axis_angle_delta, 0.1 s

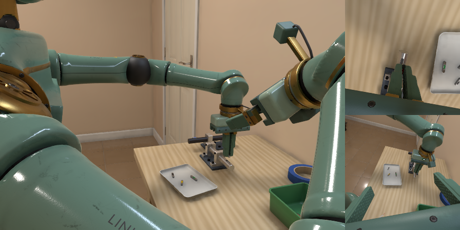R 497 -162 306, 11 88 -46, 92 9 39, 110. L 630 95 82, 0 0 -100, -99 12 0, 5. Camera 155 -549 439, 39 87 -29, 91 -40 0

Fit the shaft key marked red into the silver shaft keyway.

right position: 0.0 0.0 0.0
left position: 0.0 0.0 -0.1; rotation: -0.27 -0.88 0.38 0.3; gripper: 0.0
